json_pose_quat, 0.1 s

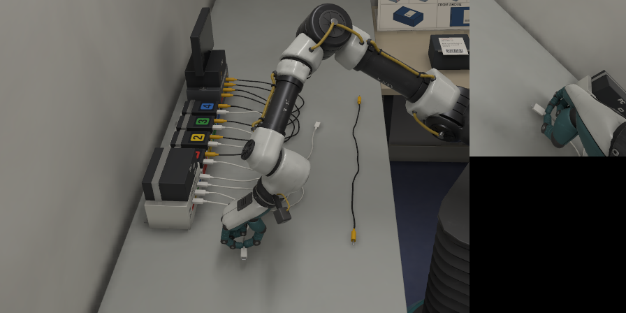R 488 -448 879, 1 1 -100, 62 -79 0, 0, tips 17 38 107, 19 52 108, 6 45 63, -11 43 56, -22 42 51. Base. Camera 1142 138 1815, -59 -52 -62, -61 78 -8
{"arm": {"position": [0.488, -0.448, 0.879], "rotation": [0.002, -0.945, -0.326, -0.004], "gripper": 0.000, "thumb": [0.017, 0.038, 0.107], "index": [0.019, 0.052, 0.108], "middle": [0.006, 0.045, 0.063], "ring": [-0.011, 0.043, 0.056], "little": [-0.022, 0.042, 0.051]}, "base": [0.000, 0.000, 0.000]}

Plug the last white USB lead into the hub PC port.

{"arm": {"position": [0.477, -0.458, 0.883], "rotation": [0.000, -0.980, -0.197, 0.000], "thumb": [0.019, 0.054, 0.097], "index": [0.022, 0.038, 0.098], "ring": [-0.011, 0.044, 0.056], "little": [-0.022, 0.041, 0.051]}}
